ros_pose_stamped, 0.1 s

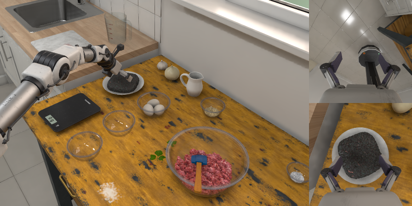R 838 -463 63, 52 -26 -81, -44 -90 0, 96. L 680 248 167, 0 0 -100, 0 -100 0, 96. Camera -346 -763 855, 78 9 -62, 12 -99 0
right_pose: {position: {x: 0.8385, y: -0.4632, z: 0.0629}, orientation: {x: 0.927, y: -0.215, z: 0.299, w: 0.069}}
right_gripper: {position: 0.0960}
left_pose: {position: {x: 0.6804, y: 0.2475, z: 0.1668}, orientation: {x: -1.000, y: 0.000, z: -0.001, w: 0.000}}
left_gripper: {position: 0.0960}

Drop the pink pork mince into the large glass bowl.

right_pose: {position: {x: 0.8446, y: -0.4649, z: 0.0422}, orientation: {x: 0.926, y: -0.214, z: 0.302, w: 0.069}}
left_pose: {position: {x: 0.6799, y: 0.2476, z: 0.1668}, orientation: {x: -1.000, y: 0.000, z: -0.001, w: 0.000}}
